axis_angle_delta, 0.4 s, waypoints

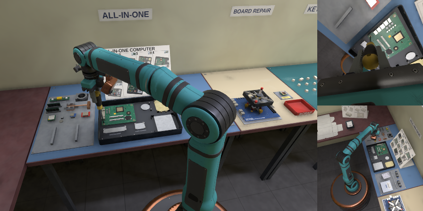R 473 432 181, 0 -1 -100, 94 -34 0, 31. Camera -293 213 786, 75 -8 -65, -7 -100 3

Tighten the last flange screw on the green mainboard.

position: 1.1 0.1 2.3; rotation: 0.00 0.01 1.00 24.2; gripper: 2.1
